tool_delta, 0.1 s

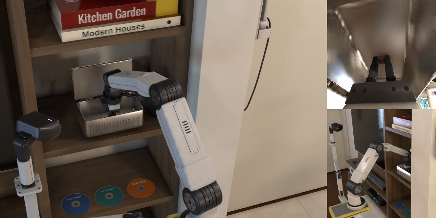R -143 1243 1553, -6 99 9, 33 10 -94, 15. Camera 1278, 2 61 79, 100 -4 0

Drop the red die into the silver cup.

R500500500500500500485
